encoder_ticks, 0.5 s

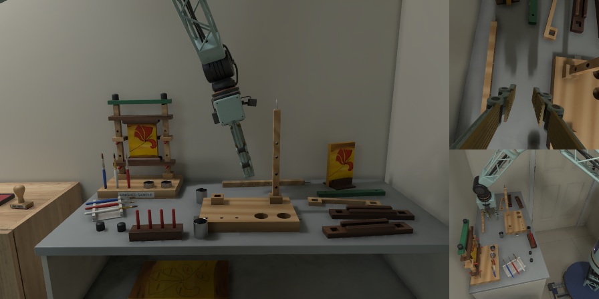R joints -18 54 82 -23 44 84, 945 197 98, 13 -24 -96, -77 -63 5, 39. Torso joints 151. Base. Camera 133 -440 402, 72 65 -23, 67 -74 -2
1847,2659,2978,1790,2543,3006,39,151,0,0,2048

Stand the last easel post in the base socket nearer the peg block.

1918,2719,2825,2125,2666,2674,43,151,0,0,2048
